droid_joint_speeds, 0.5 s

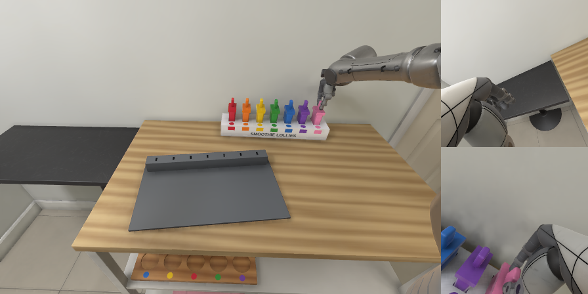R joints 91 76 -115 65 100 -34 35, 745 -659 940, 1 4 -100, 91 -41 0, 8, tips 16 33 134, 17 65 135, 7 48 68, -11 46 60. L joints 61 89 -31 129 82 -85 57, 561 353 1128, 0 0 -100, -100 0 0, 104, tips 9 10 133, 25 -112 135, 7 -113 135, -11 -113 131. Torso joints 640. Base. Head -18 39. Camera 136 -27 1350, 73 -24 -63, -31 -95 0

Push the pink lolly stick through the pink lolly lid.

[0.01, 0.01, 0.00, 0.01, 0.00, -0.01, 0.00, 0.88, -0.003, -0.023, 0.004, -0.003, 0.024, 0.004, 0.000, 0.000, 0.000, 0.000, 0.000, 0.000, 0.00, 0.00, 0.00, 0.00, 0.00, 0.00, 0.00, 0.00, 0.000, 0.000, 0.000, 0.000, 0.000, 0.000, 0.000, 0.000, 0.000, 0.000, 0.000, 0.000, 0.000, 0.000, 0.000, 0.000, 0.00, 0.00]
